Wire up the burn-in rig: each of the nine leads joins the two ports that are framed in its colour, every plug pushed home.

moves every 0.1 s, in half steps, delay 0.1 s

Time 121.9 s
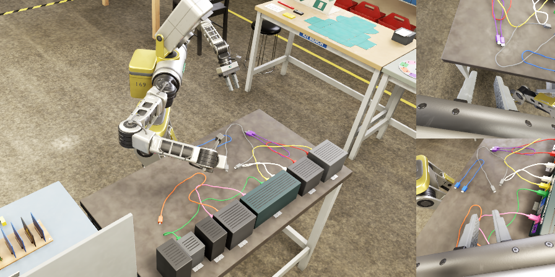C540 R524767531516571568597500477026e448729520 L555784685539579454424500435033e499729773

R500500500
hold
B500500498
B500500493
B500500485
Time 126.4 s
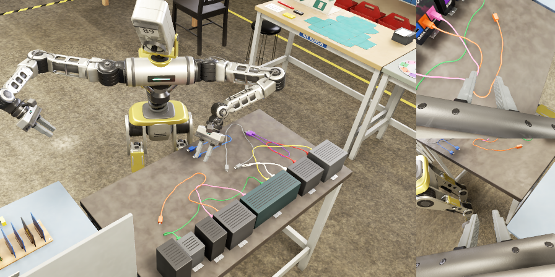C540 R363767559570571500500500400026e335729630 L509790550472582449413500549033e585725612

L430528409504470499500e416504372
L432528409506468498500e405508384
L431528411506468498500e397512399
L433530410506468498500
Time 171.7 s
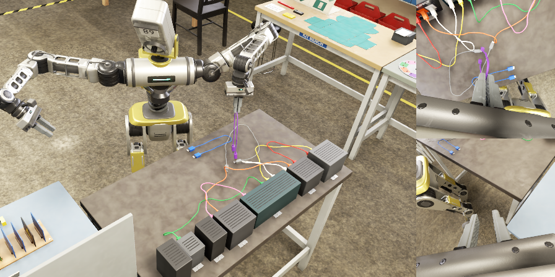C540 R363767559571571500500500400026e335729630 L548751591502599490401500487003e578694662

R498500501 L499500498 B500500465
B500500451
B500500440
R499500503 B500500431
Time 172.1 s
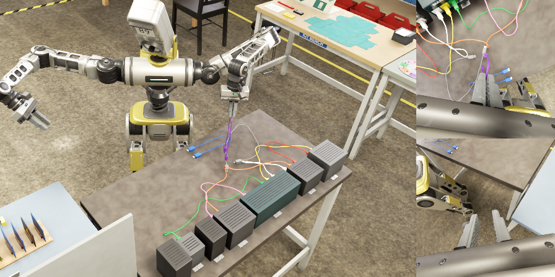C540 R353767571570571492489500401026e334729642 L541751581500599490400500499003e579693651

B500500427
L497500499 B500500426
B500500429
L500500500 B500500435
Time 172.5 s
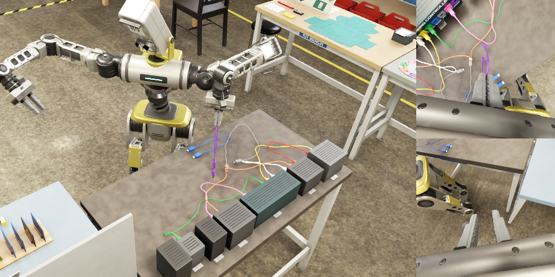C540 R338767599566571475465500406026e337729676 L522751564498599490403500523003e576693620

B500500445
B500500457
B500500471
R501500497 L503500501 B500500486
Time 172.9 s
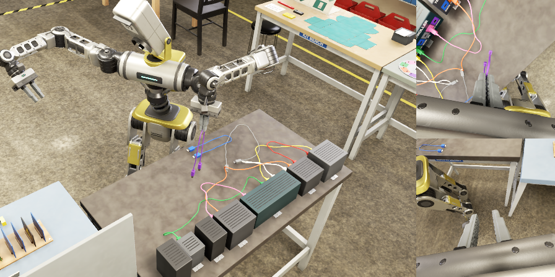C540 R333767615562571467454500411026e341729690 L511751557497599490406500535003e572693607

R501500496
hold
hold
hold
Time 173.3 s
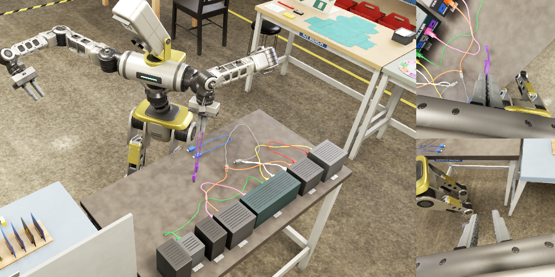C540 R333767616562571466453500412026e342729693 L511751557497599490407500536003e571693604

hold
hold
hold
hold
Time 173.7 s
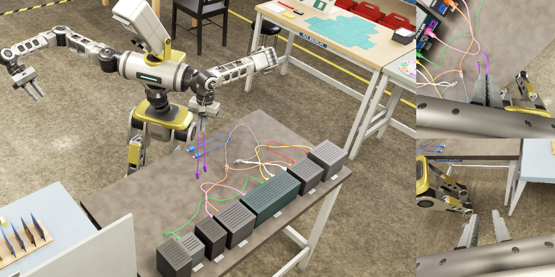C540 R333767617562571466453500412026e342729693 L511751557497599490407500536003e571693604

hold
hold
hold
hold
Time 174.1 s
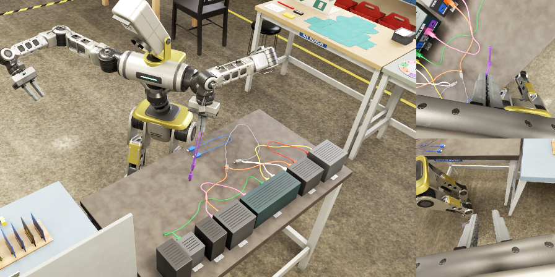C540 R333767617562571466453500412026e342729693 L511751557497599490407500536003e571693604

hold
L480502485500494500500
L458504469500486500500
L437506455500478500500
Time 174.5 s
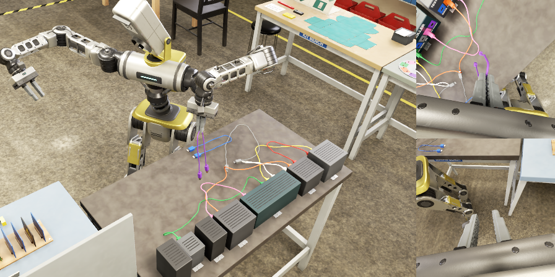C540 R333766617562571466453500412026e342729693 L508751555497599490406500533003e570692603

L425506445498470501500e424452430
L420506442499462503500e428476414
L417506441499458503500e431492411
L417506441499456503500e428502414
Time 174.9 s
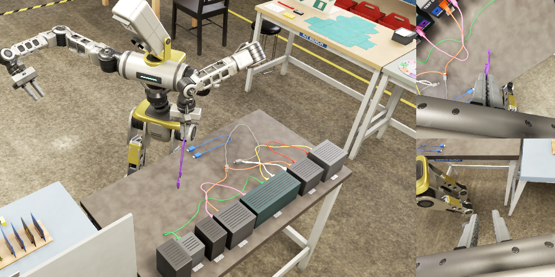C540 R333766616562571466453500412026e342729693 L490753542500599490400501507003e550681584

L420506442499454503500e427510419
L422506441499452503500e425516426
L423508443500452500500e428530427
L429520450500454500500e442558420
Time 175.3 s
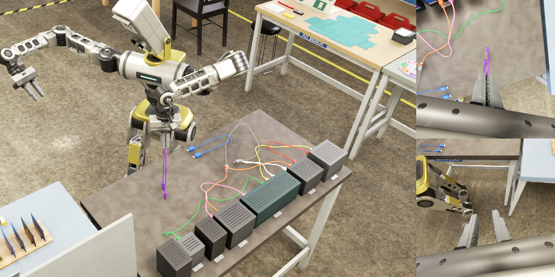C540 R333767617562571466453500412026e342729693 L475754532503599490403500477003e538683572

L438532459498458501500e462588416
L480546490498460501500e498578444
L526558527499460503500e535544484
L555560552499466503500e558520510
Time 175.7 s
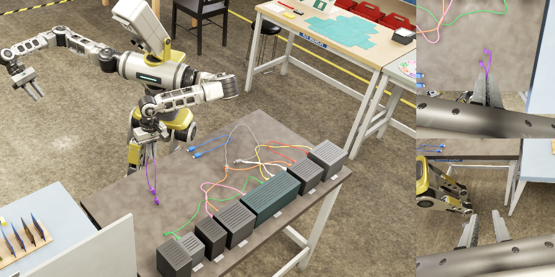C540 R333767616562571466453500412026e342730693 L467762526506599491414501448003e530697556

L565558559500474500500e565518519
L565560559502486499500
L562566555502494499500
L559570552
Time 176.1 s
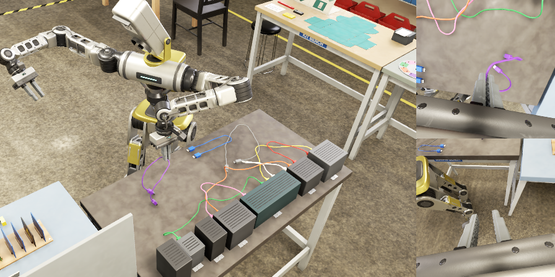C540 R333767617562571466453500412026e342730693 L480775539506599492424500436003e543702559

L556576549e542518518
L550580545e528514514
L545584540e520512508
L542590537e510524499
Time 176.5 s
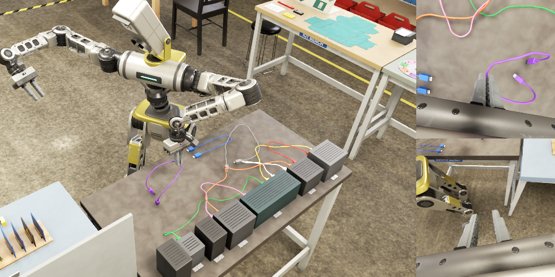C540 R333767617562571466453500412026e342730693 L492794550507599492424500435003e553707563

L538592532e499520490
L533592529e490522482
L530590526e477520476
L523574520e478522478
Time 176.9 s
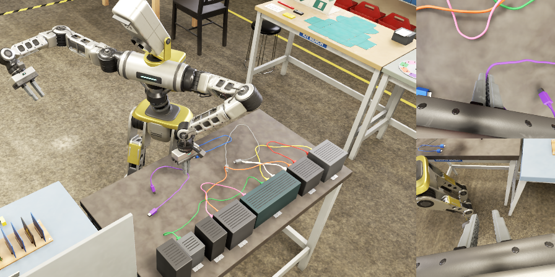C540 R333767617562571466453500412026e342729693 L499811555507599493424500435003e552711561

L517552513498500501513e489522485
L509528508e498518492
L503510503
hold
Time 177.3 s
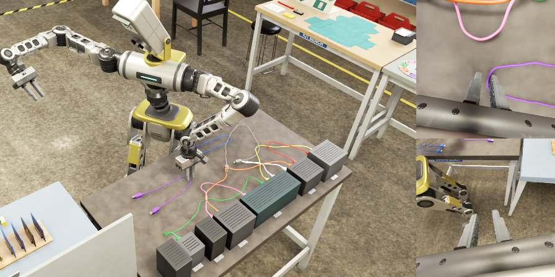C540 R333766617562571466453500412026e342729693 L502821558506599492424500435016e550715557

hold
L498484501
L497464503
L497454503
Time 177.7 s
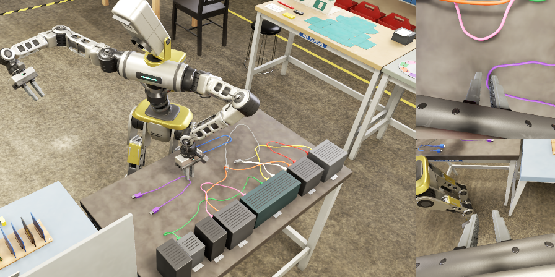C540 R333767616562571466453500412026e342729693 L502819558506599492424500435016e550715558

L497456503
L499470503
hold
hold
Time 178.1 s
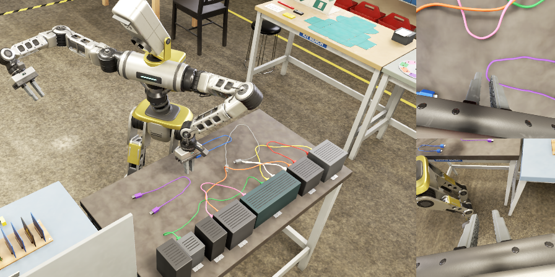C540 R333767617562571466453500412026e342729693 L501811559506599492424499435016e553710562

hold
B500500502
B500500509
B500500519
B500500531
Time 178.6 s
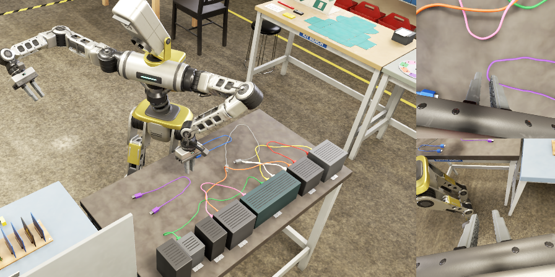C540 R333767615562571467453500411026e341729691 L502811559507599492424500434016e554710563

R501500497 B500500543
L503500501 B500500553
B500500561
B500500568
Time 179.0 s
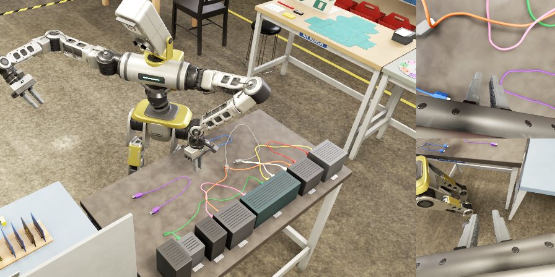C540 R338767600566571475464500407026e337729677 L513811565507599493433500426016e563710574

B500500573
R501500497 B500500577
B500500580
B500500580
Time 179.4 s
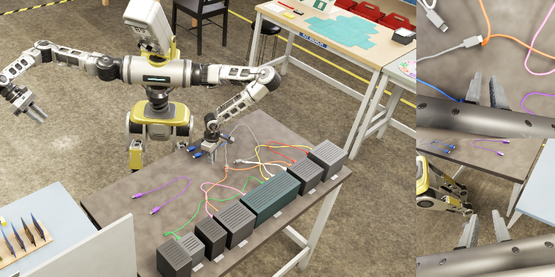C540 R353767571570571491488500401026e333729642 L531811580509599495453499412016e579710605

B500500578
B500500574
B500500569
B500500563
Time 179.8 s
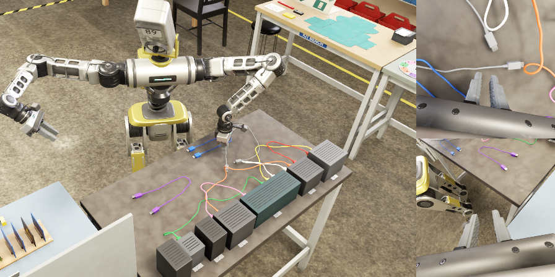C540 R371767551570571506508500400026e336729620 L543811595510599496471499404016e585710626

R498500501 B500500555
B500500545
R498500501 B500500534
B500500523
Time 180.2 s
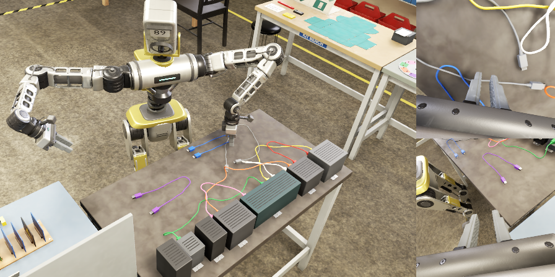C540 R388767537568571517525500403026e343729599 L551811609510599498488499401016e587710646

R498500501 L499500498 B500500511
R497500503
hold
R500500500
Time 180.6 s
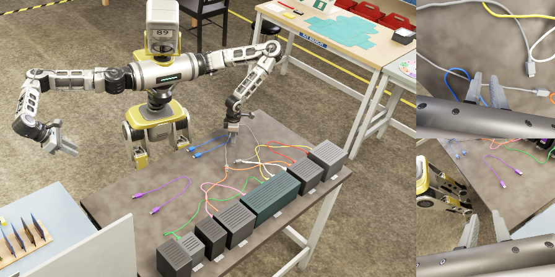C540 R392767535568571520529500404026e345729595 L552811613510599499492500400016e586710652

hold
hold
hold
L513498506500510500500
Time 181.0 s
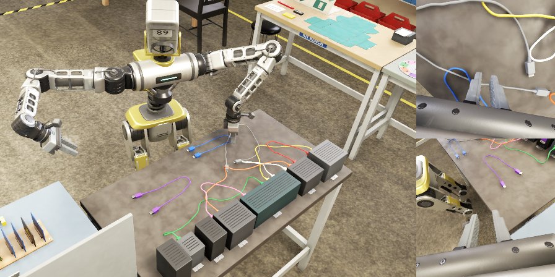C540 R392767535568571520529500404026e345729595 L552811613510599499492500400016e586710651

L530498513500522500500
L542498520500536500500
L547498520500548500500
L545496521500556500500
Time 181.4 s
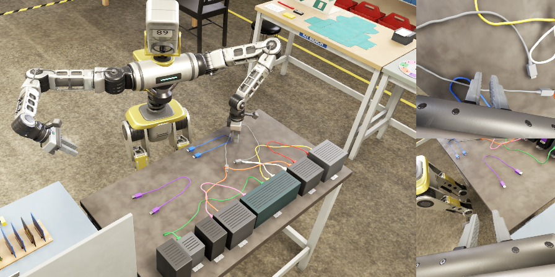C540 R392767535568571520529500404026e345729595 L559811616510599497473499404016e587710664

L545496521500562500500e490488560
L545496521502564499500e485478545
L545498521501562497500e482470529
L545498521499562498500e479462519
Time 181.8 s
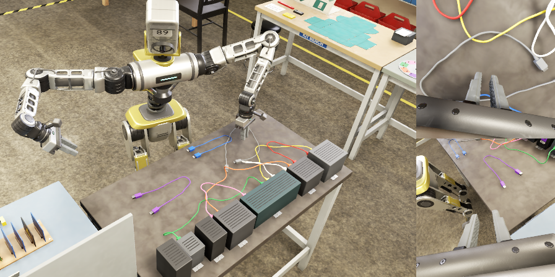C540 R392767535568571520529500404026e345730595 L568810620507599493434499425016e584706674

L547496522500562500500e479460513
L547496522502558499500e482466508
L547496522501554497500
L542498518499542498500
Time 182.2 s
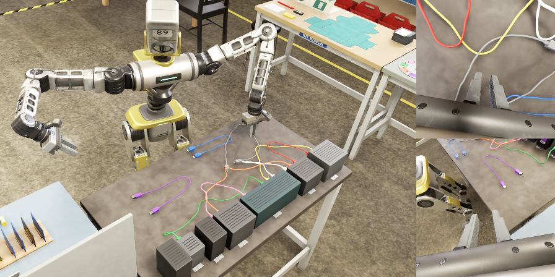C540 R392767535568571520529500404026e345729595 L577809624504599490411499455016e581700676

L532498515500530500500
L518500509
L508500504502506499500
L501500502
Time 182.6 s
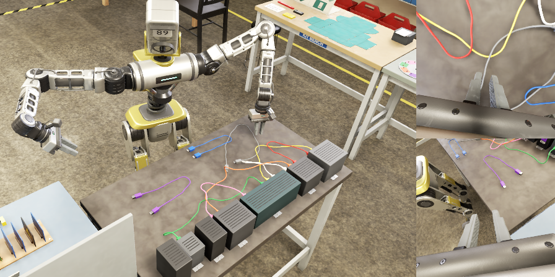C540 R392767535568571520529500404026e345730595 L584809627502599489403500476016e580699679

hold
hold
hold
L499522496500500500497
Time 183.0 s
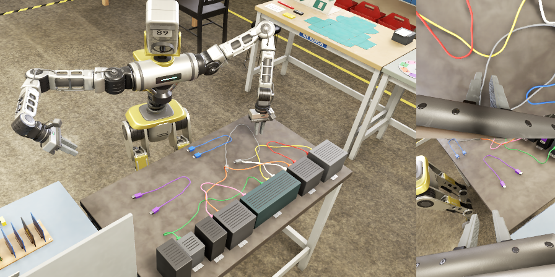C540 R392767535568571520529500404026e345730595 L584809628502599490403500477016e580698679

L500546494
L500552494
L503544495e520540491
L501532496
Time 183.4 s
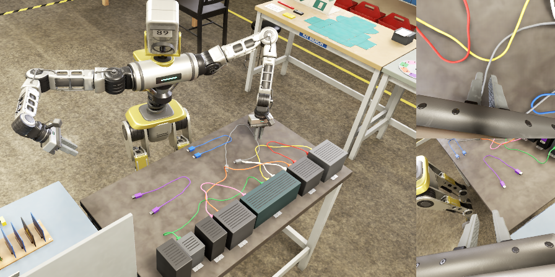C540 R392767535568571520529500404026e345730595 L584818626502599490403500477013e583705677

L501522497
L500512500
hold
hold
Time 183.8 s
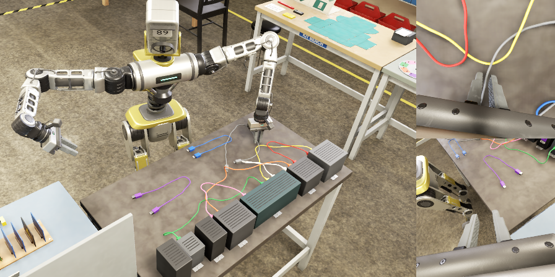C540 R392767535568571520529500404026e345729595 L584822626502599490403500477013e586711677

L500500500500500500487
hold
hold
hold
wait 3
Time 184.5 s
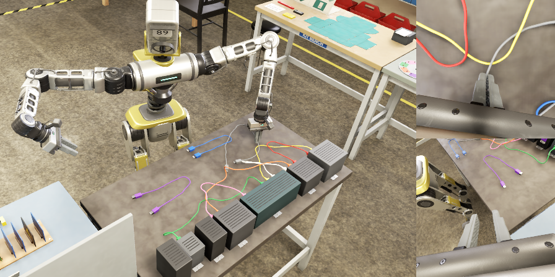C540 R392767535568571520529500404026e345729595 L584822626502599490403500477003e586711677

hold
L500494519500502500500
L502486537
L502480552500504500500
L503480560500506500500
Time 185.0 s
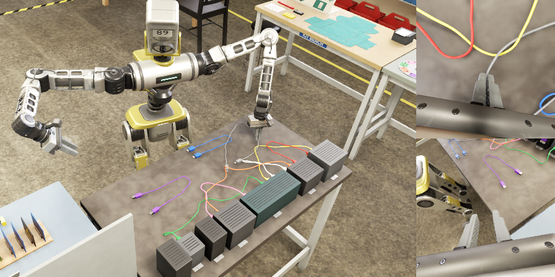C540 R392767535568571520529500404026e345729595 L584820631502599490402500478003e584707677

L505484566500508500500
L507488565500510500500
L507494567500510500500
L509498566502510499500
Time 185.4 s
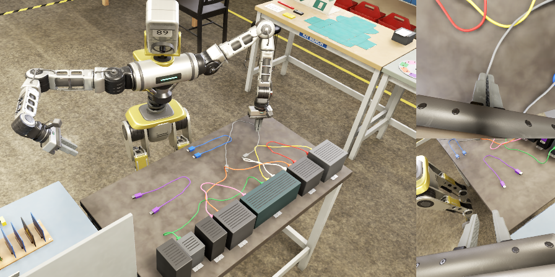C540 R392767535568571520529500404026e345729595 L585816645502599489401500485003e578697679

L512500568502510499500
L514500567500510500500
L511500566500512500500
L509500566502512499500
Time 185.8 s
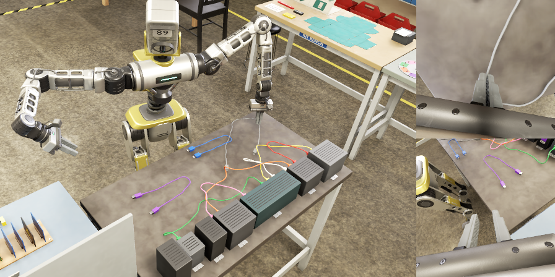C540 R392767535568571520529500404026e345729595 L588816659501599489400500491003e574694686

L510502568502510499500
L510504568501510502500
L509510566501510502500
L506516563500508500500
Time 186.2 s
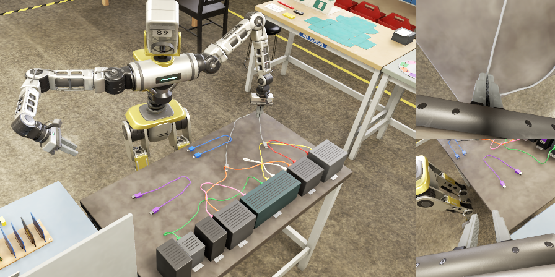C540 R392767535568571520529500404026e345729595 L590817673500599489400500499003e568696699

L505520555502506499500
L504518543502504499500
L502512525
hold
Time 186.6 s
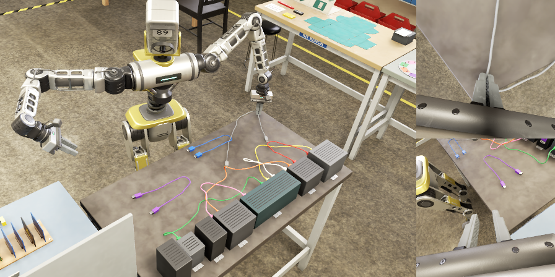C540 R392767535568571520529500404026e345729595 L591821684500599489400500502003e565701707

L500500500500502500500
hold
hold
hold
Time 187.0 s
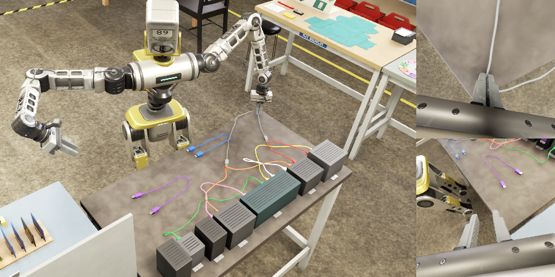C540 R392767535568571520529500404026e345729595 L591821684500599489400500503003e565701707

hold
L500500500500500500516
hold
hold
hold
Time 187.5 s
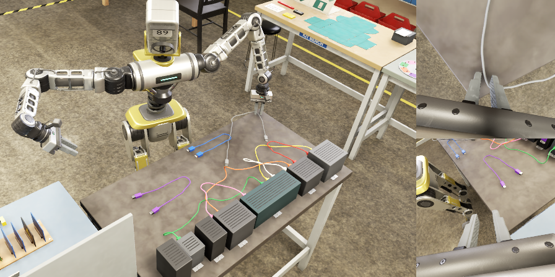C540 R392767535568571520529500404026e345729595 L591821684500599489400500503019e565701707

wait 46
L500496500
L500476500
L503452495500498500500
L504426473496496499500
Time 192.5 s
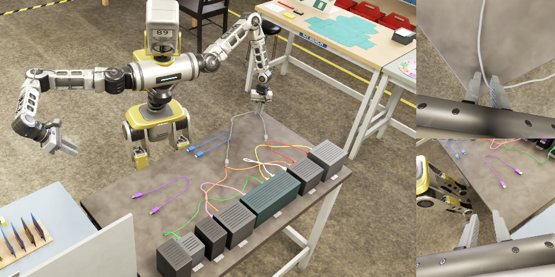C540 R392767535568571520529500404026e345729595 L591818684500599490400500503019e562698708

L505414446492492501515e458454501
L508424415487488500500e477464488
L509448392485486501500
L510478377483484499500
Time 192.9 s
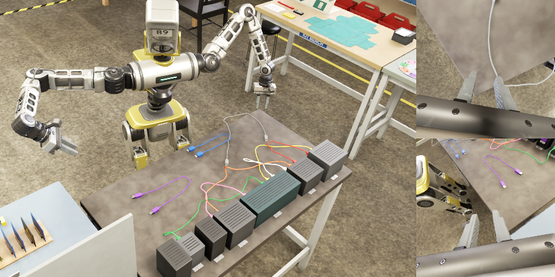C540 R392767535568571520529500404026e345729595 L592803673501599484400500498034e556691707

L511502372483484499500
L511524381485486499500e566514438
L510538396487488498500
L507546426491492499500
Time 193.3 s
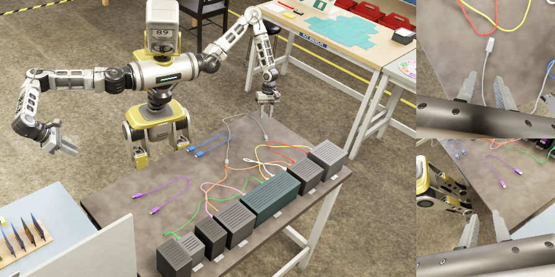C540 R392767535568571520529500404026e345729595 L594802648503596474401500487034e566692698

L507542456493496498500
L504526480
hold
hold
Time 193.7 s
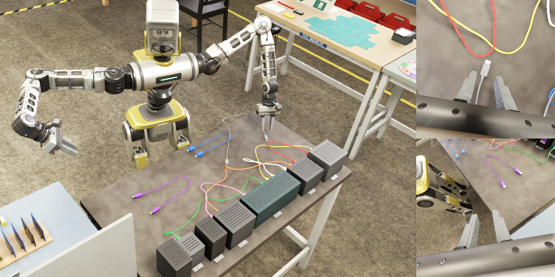C540 R392767535568571520529500404026e345729595 L595810636505595469402500483034e575696687

hold
L503520501500508500500
L504538499500518500500
L503546495501516502500
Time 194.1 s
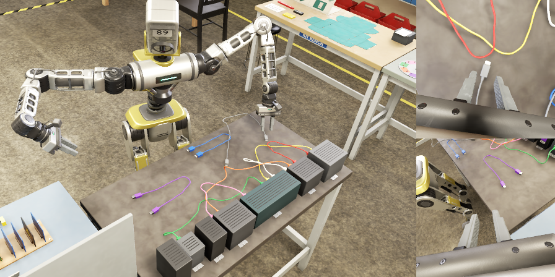C540 R392767535568571520529500404026e345729595 L596813636504595469401500487034e577701688

L502540493500508500500
L500528494
L500518494
hold
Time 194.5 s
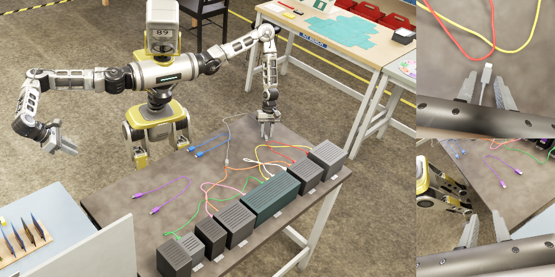C540 R392767535568571520529500404026e345729595 L596820635502595469400500493034e580706687

L500504500
hold
L500500500500500500467
hold
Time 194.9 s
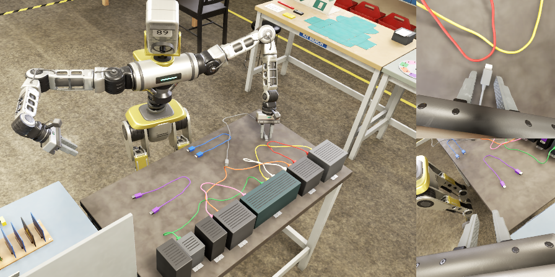C540 R392767535568571520529500404026e345729595 L596821635502595469400500492034e581707686

hold
hold
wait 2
L499478498
L501456497500498500500e480464504
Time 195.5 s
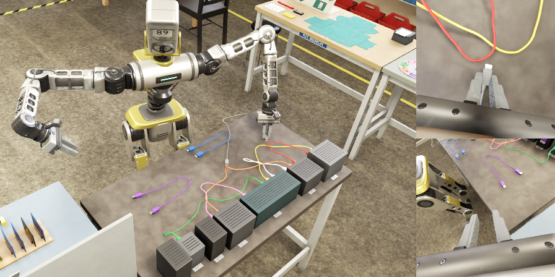C540 R392767535568571520529500404026e345729595 L596821635502595469400500492015e581707686

L500436494500484500500e473440490
L498428488500466500500e467424471
L501426477500454500500e463414445
L500434466500448500500
